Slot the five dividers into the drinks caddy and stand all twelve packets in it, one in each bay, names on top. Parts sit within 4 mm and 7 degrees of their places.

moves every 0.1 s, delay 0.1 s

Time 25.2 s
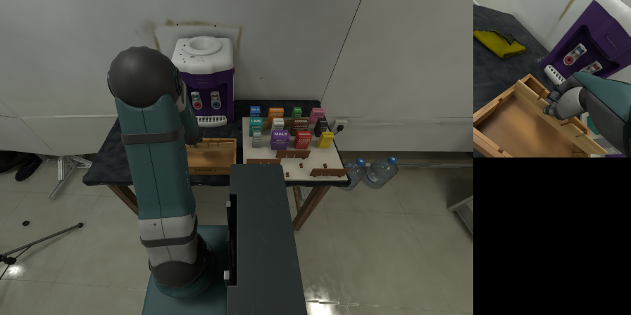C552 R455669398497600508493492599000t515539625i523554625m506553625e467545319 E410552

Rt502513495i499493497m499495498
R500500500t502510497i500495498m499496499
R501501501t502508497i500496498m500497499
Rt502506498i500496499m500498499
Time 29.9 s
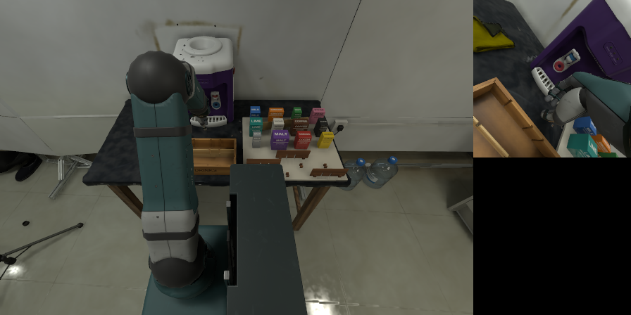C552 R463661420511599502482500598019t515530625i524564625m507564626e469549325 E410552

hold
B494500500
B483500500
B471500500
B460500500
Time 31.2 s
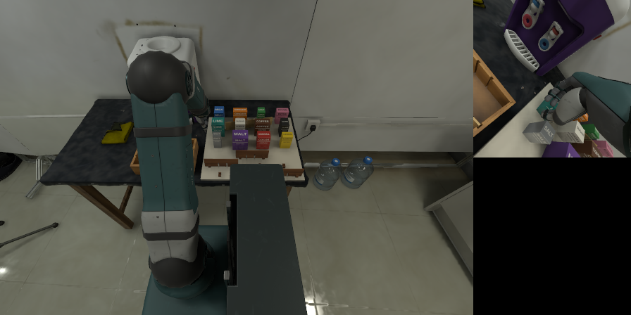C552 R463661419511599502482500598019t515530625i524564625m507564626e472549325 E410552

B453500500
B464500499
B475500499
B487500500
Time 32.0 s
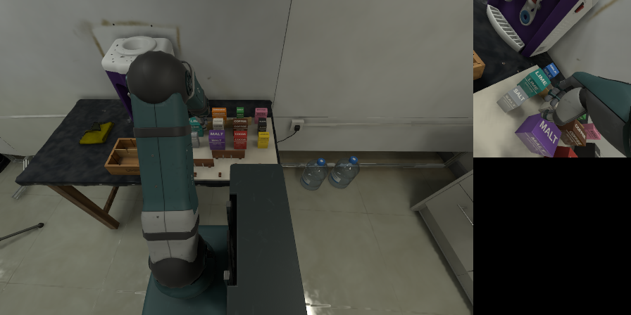C552 R463661419511599502482500598019t515530625i524564625m507564626e469549325 E410552

R500500513
R500500527
R501501539
R502500544500501500500
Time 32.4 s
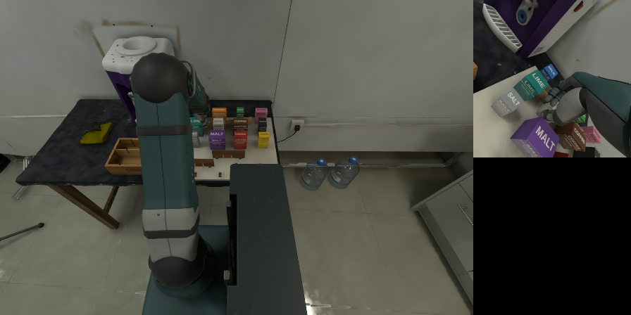C552 R463661427511599501482501598019t515530625i524564625m507564626e469554331 E410552

R502500541
R501500533
R500499519
R500499507
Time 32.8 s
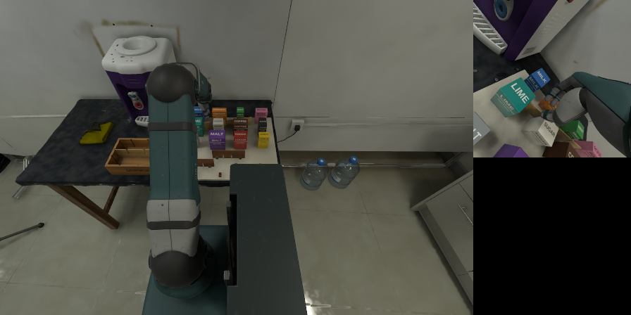C552 R464661443511599501483501599019t515530625i524564625m507564626e469562339 E410552

hold
hold
R501514501501500500500
R501528502
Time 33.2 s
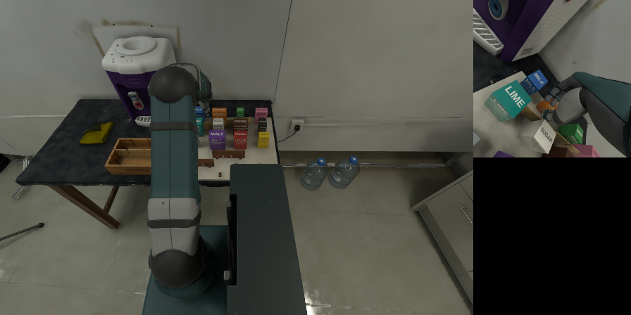C552 R464661444511599502483500599019t515530625i524564625m507564626e469563340 E410552

R501533502
R500529501
R500525500
R500520500
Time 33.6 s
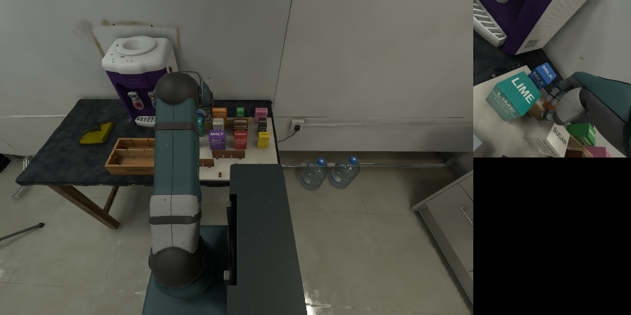C552 R464673444511599502483500599019t515530625i524564625m507564626e469568344 E410552

R500512500
hold
hold
hold
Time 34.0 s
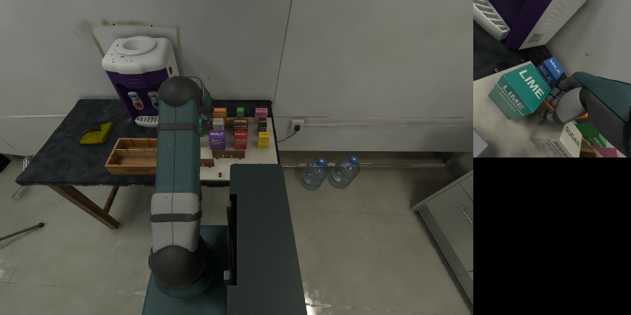C552 R464678444511599502483500599019t515530625i524564625m507564626e469571346 E410552

Rt500506500i499495500m500494500
hold
Rt500506500i500494500m500494500
Rt500505500i500494500m500494500
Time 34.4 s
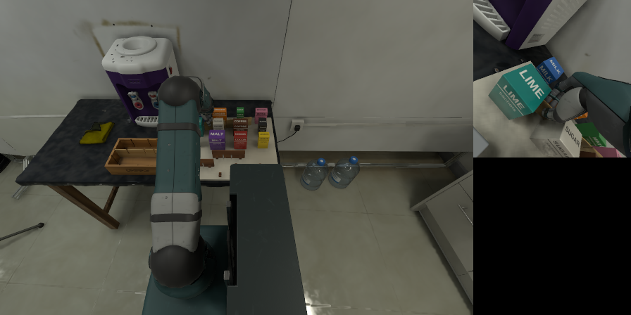C552 R464678444511599502483500599008t515536625i524559626m507558626e469571346 E410552

Rt500505500i500494500m500494500
Rt500505500i500494500m500494500
Rt500503499i500498499m500498499
Rt501509496i499496498m499496497
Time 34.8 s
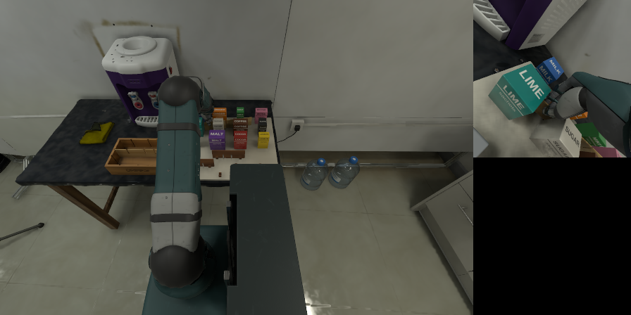C552 R464678444511599502483500599001t515538625i524554626m507554627e469571346 E410552

Rt501515494i498495497m499494496
Rt502517494i498493497m499492496
hold
Rm499492496
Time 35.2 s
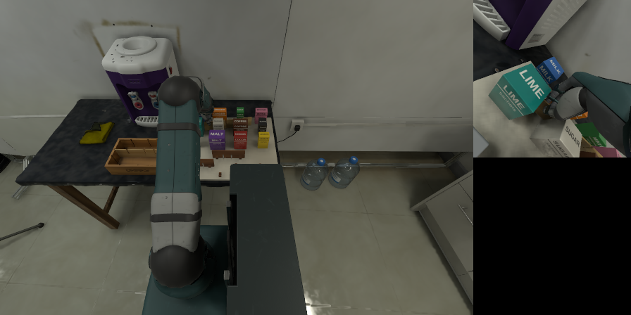C552 R464678444511599502483500599000t515540624i524554625m506554626e469571346 E410552

Rt502515494
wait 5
R500498500
R500486500
R500471500
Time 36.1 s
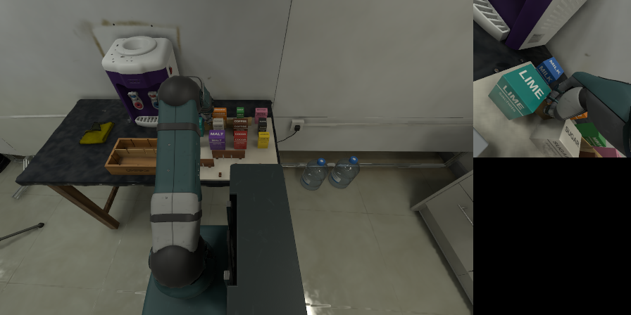C553 R464676444511599502483500599000t515540624i524554625m506554626e469570345 E410552

R500460499
R500456499
R500454500
R502454499498502501500
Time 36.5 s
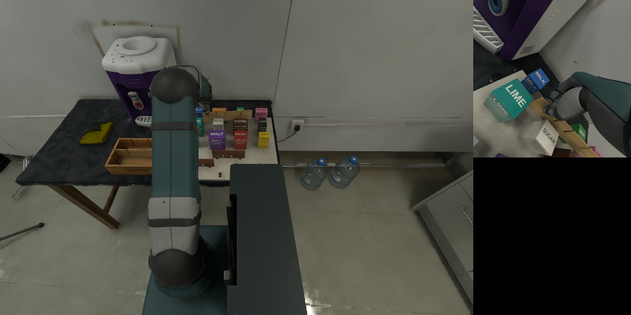C552 R464658444511599502483499599000t515540624i524554625m506554626e469562339 E410552

R505460495491509505500
R509467492483517509500
R512476489480523511500
R514482486480527512500
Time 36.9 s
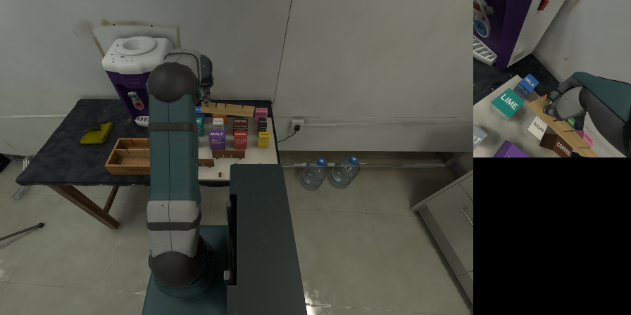C552 R466645441500599485499515599000t515540624i524554625m506554626e470559336 E410552

R515486484482530511500
R516490482483531510500
R516493481485532508500
R515495480487533507500
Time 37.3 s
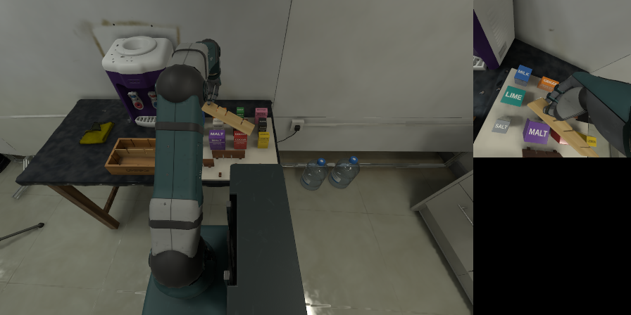C552 R471639433474591467536541584000t515540624i524554625m506554626e473561338 E410552

R516497479489535506500
R516499478490535505500
R515500478492535504500
R514501477493535503500
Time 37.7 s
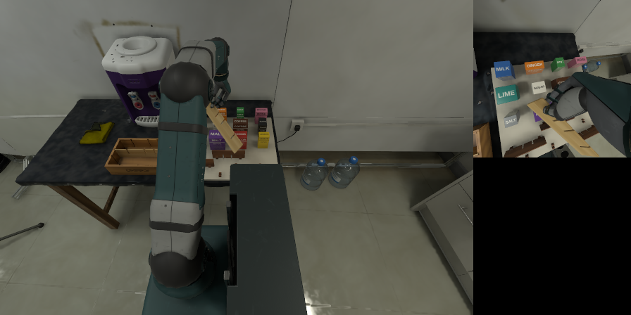C552 R476637425451583473566556550000t515540624i524554625m506554626e476559336 E410552

R514501476493535502500
R514501476493535502500
R513501477493535501500
R512501477493536500500
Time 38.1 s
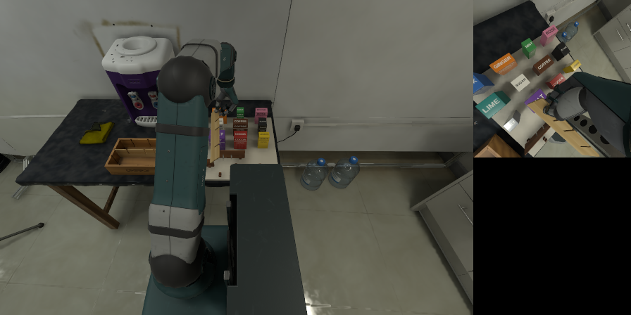C552 R482638414440580498580560499000t515540624i524554625m506554626e479552328 E410552

R512502477492536499500
R511503477491535499500
R511504478490534498500
R510505478489534497500
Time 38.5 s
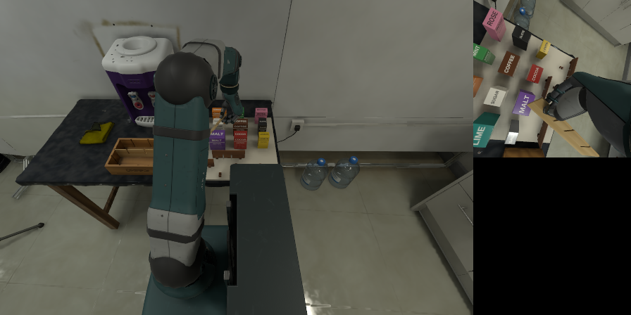C552 R487639407444581517570557458000t515540624i524554625m506554626e480549325 E410552

R509506479487534496500
R508508480484533495500
R508511482482531494500
R508514484480529493500t501514494
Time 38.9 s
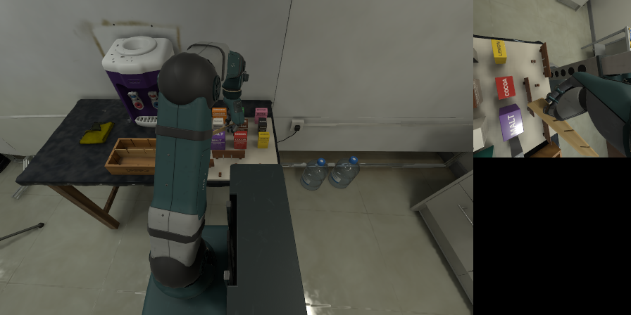C552 R492642398461589524543541419000t515540624i524554625m506554626e481550325 E410552

R508516485478527492500
R508517486476525492500
R507517489477520492500
R505516492481515493500
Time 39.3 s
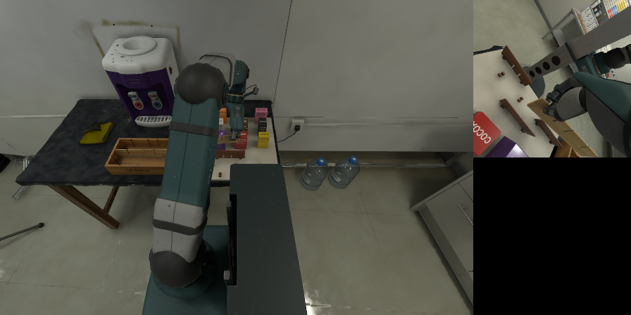C552 R497650390479598502507504400000t515540624i524553625m506554626e485562337 E410552

R503510495489508496500
hold
hold
hold
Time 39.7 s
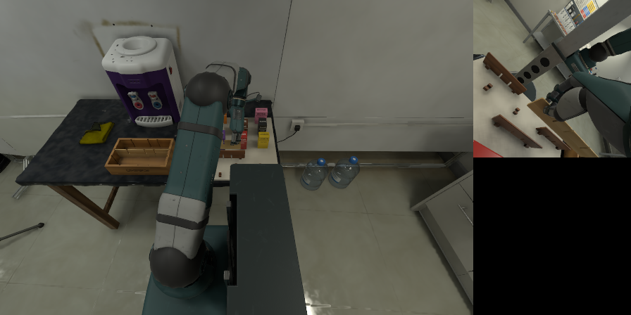C552 R498652389483598494499494400000t515540624i524553625m506554626e486566341 E410552

hold
B506500500
B516500500
B528500500
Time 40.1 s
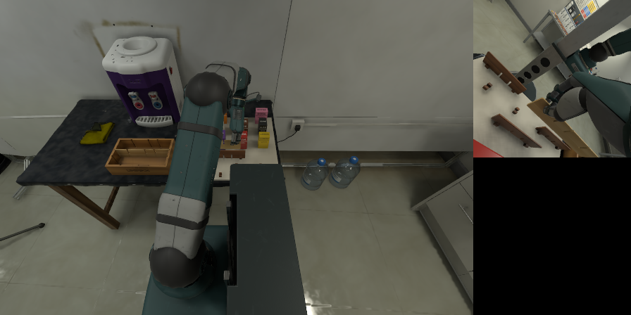C552 R497652389482598494499494400000t515540624i524553625m506554626e485566341 E410552

B538500500
B548500500
B556500500
B562500500
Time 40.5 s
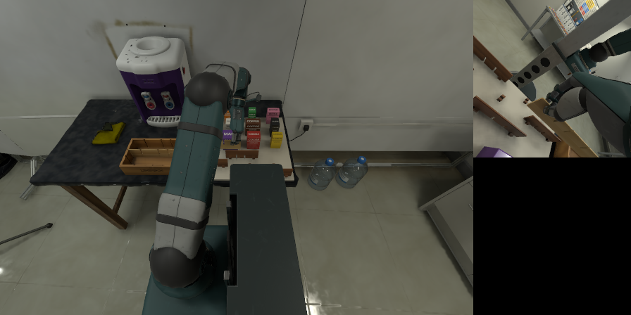C552 R498652389483598494499494400000t515540624i524553625m506554626e485566341 E410552

B565500499
B568500499
B568500500
Rt501514495m500491495 B565500500
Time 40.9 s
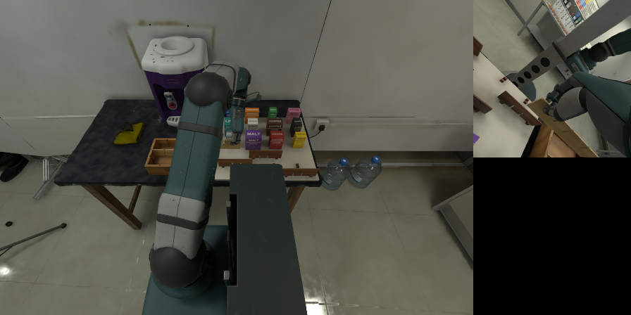C552 R498652389483598494499494400000t515540624i524553625m506554626e486566341 E410552

B560500500
B554500500
B546500500
B537500499
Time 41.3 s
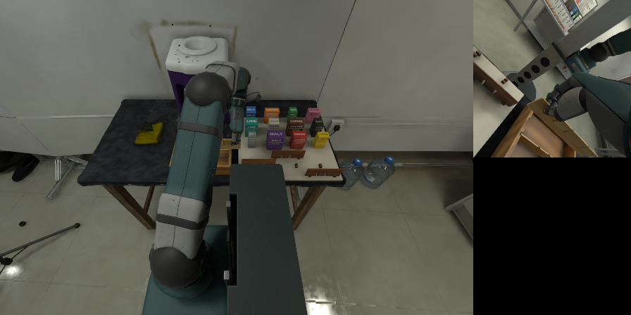C552 R498652389483598494499494400000t515539624i524553625m508553625e486566341 E410552

B525500499
R502500500 B514500500
hold
hold
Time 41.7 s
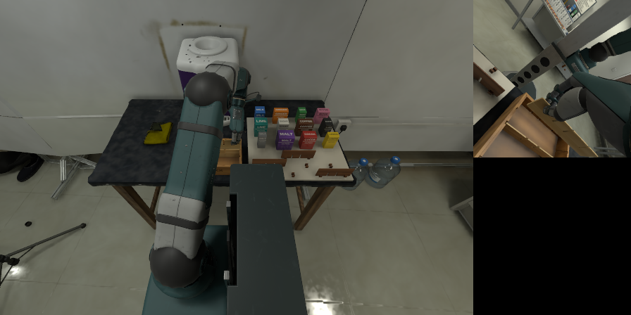C552 R498652389483598494499494400000t515539624i524553625m508553625e486566341 E410552

hold
hold
hold
R500511499
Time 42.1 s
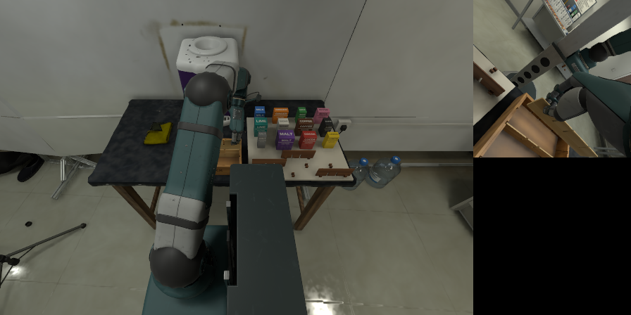C552 R498652389483598494499494400000t515539624i524553625m508553625e486566341 E410552

R499521499499499501500
R499526499
R500524500
R501515499
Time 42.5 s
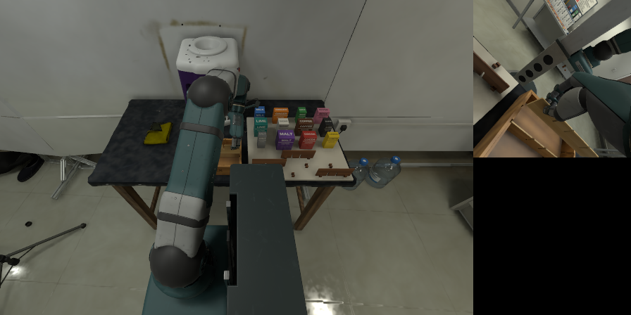C552 R497662389482598493500493400000t515539624i524553625m508553625e486571344 E410552

Rt502515495
R500500500
hold
hold
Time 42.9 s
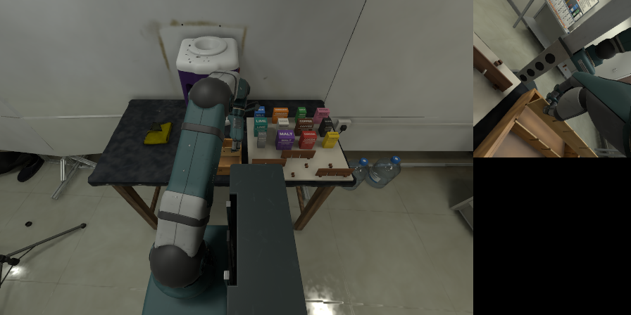C552 R497664389482598493500493400000t515539624i524553625m508553625e486571344 E410552

R500500499501500500500
R500501499
R501503500501499501500
R501506500
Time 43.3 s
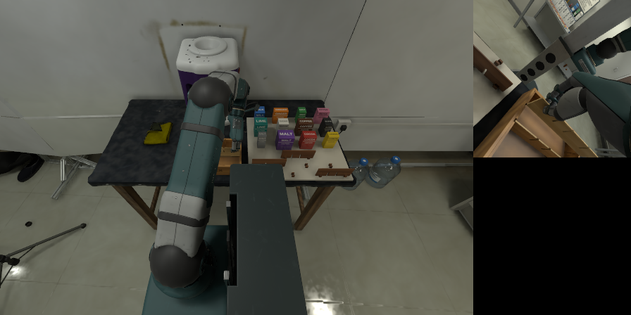C552 R497664389482598494501494400000t515539624i524553625m508553625e486571344 E410552

R500508500
R500508500
R500505500
hold
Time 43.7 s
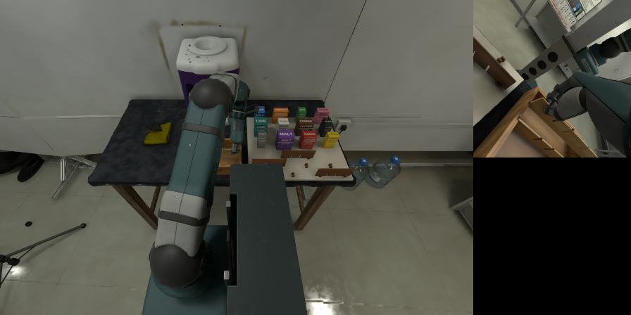C552 R497667389481598494501494400000t515539624i524553625m508553625e487572345 E410552

hold
hold
R501503500t502511496i499496498m498492496
R501508500t501509497i499497499m498494497
R500514500t501507498
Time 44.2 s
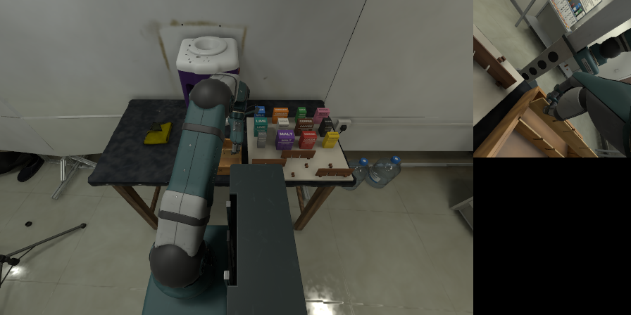C552 R497668389481598494501494400000t515539624i524554625m507553625e487573345 E410552

R500519500t501506498i500498499m499495497
R500521500m500495498
R500519500t500505499i500498500m500496498
R500513500i500499500
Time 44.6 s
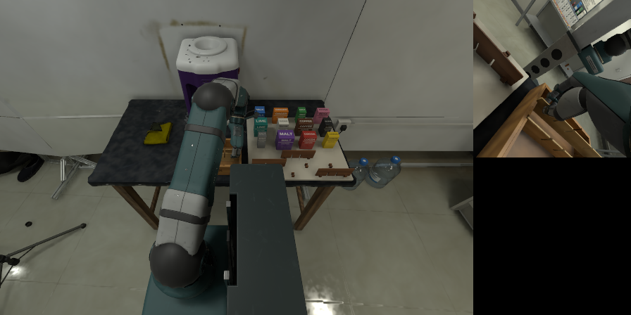C552 R497675389481598494501494400000t516539624i524554625m506553625e487576347 E410552

Rt500504499
Rm500497499
hold
hold
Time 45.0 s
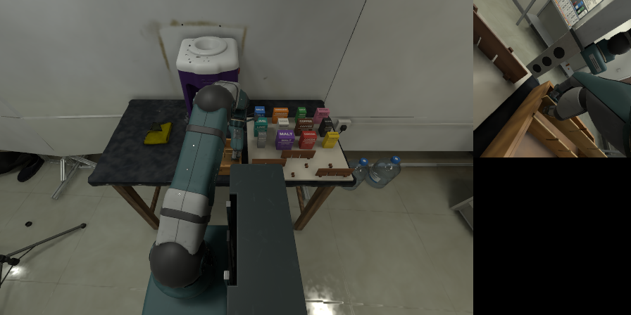C552 R497678389481598494501494400001t515538625i524554625m507554625e487578348 E410552

R500498500
R500495500t501504499
R500492500
R500492500
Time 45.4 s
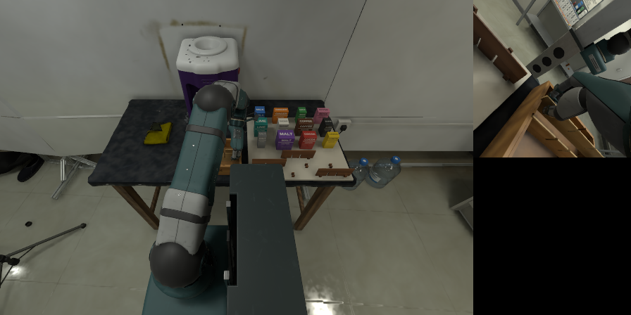C552 R497677389481598494501494400001t515538625i524554625m507554626e487577348 E410552

R500495500
hold
hold
R501502500
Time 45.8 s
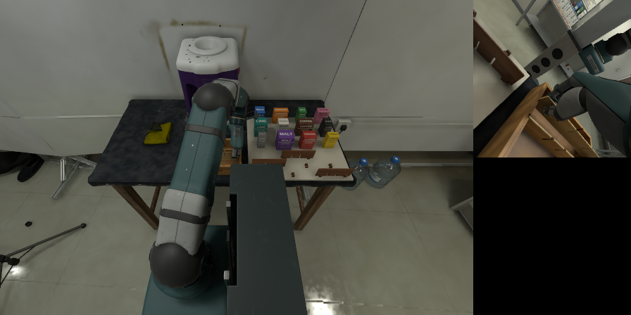C552 R497675389481598494501494400001t515538625i524554625m507554626e487576347 E410552

R501506500
R501512500
R501515500
R501510500
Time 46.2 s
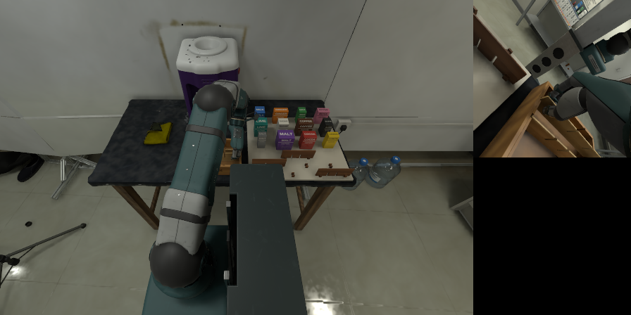C552 R498678389481598494501494400001t515538625i524554625m507554626e488579348 E410552

R500504500
hold
hold
Rt501503499m499498499
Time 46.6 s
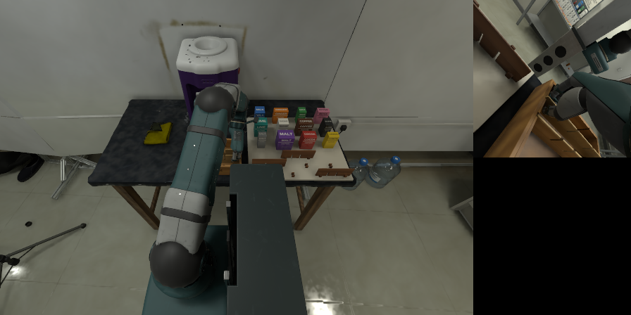C552 R498680389481598494501494400001t515538625i524554625m507554626e488579349 E410552

Rt500501500i500499500m500499500
Rt500499500i500501500m500501500
Rt500497500i500503500m500503500
Rt500495500i500506500m500505500
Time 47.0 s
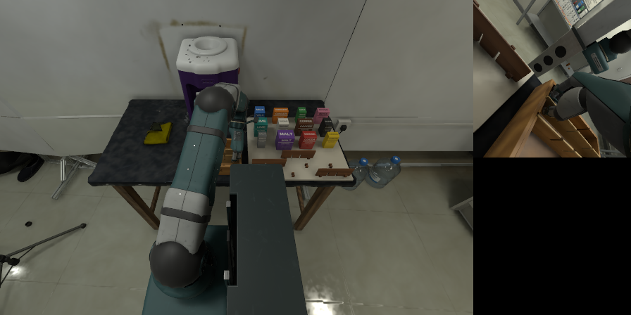C552 R498680389481598494501494400003t515537625i524555625m507555626e488579349 E410552

Rt500492500i500508500m500509500
Rt500495500
Rm500504500
hold
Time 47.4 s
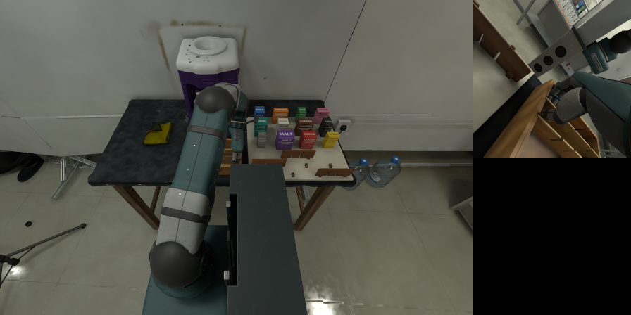C552 R498680389481598494501494400018t515530625i524563625m507563626e488579349 E410552

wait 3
R500497500
R500484500
R500469500
R499456499502498501500
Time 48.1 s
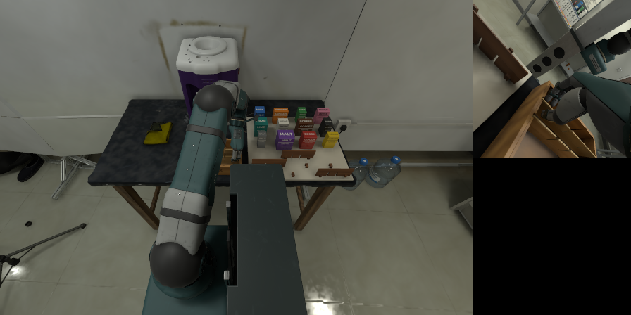C552 R498676389481598495501495400018t515531625i524563625m507564626e487578348 E410552

R498452499505494504500
R496466498510486509500
R494485498516478513500
R493494498519473514500
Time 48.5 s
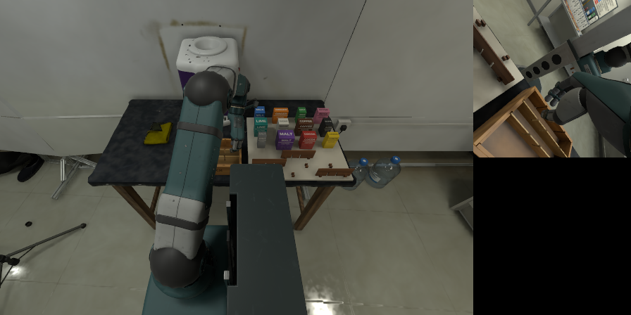C552 R496660389472596502515507401018t515531625i524563625m507564626e486565340 E410552

R493494498519471513500
R493494499518470512500
R492494500518469510500
R491494500518469508500
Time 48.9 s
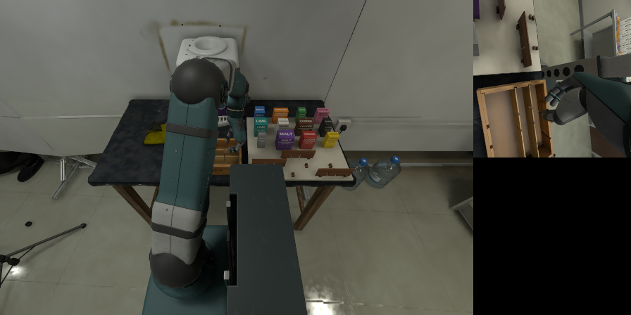C552 R492657388449585511554541427018t515531625i524563625m507564626e483552328 E410552

R491494500518468506500
R491495501516467504500
R491496501515467503500
R491496501514466502500
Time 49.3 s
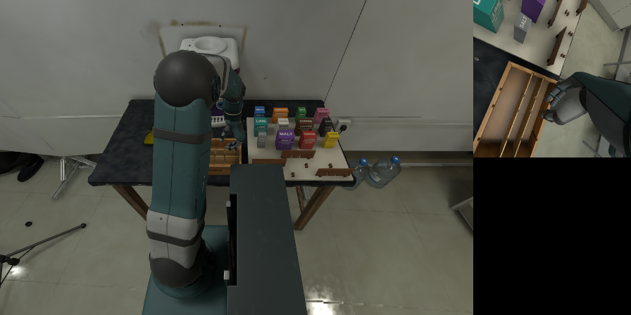C552 R488655389440580505574558465018t515531625i524563625m507564626e481547321 E410552

R490497501513465500500
R490498501512465499500
R490499502511465498500
R489500502510465497500
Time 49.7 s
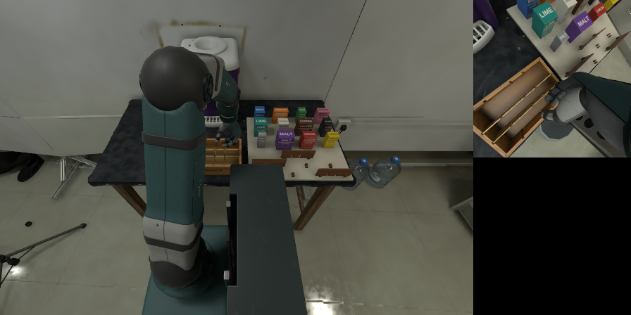C552 R483654388442581486577559523018t515531625i524563625m507564626e479543315 E410552

R488501502510464496500
R487502501509464495500
R487502501508465494500
R487502501507465494500
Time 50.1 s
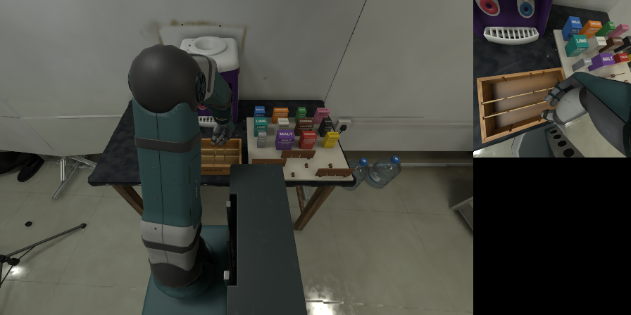C552 R479655388460587471557548566018t515531625i524563625m507564626e476541313 E410552

R486502501507465493500
R486503500507465492500
R486503500507465491500
R487503499506469492500
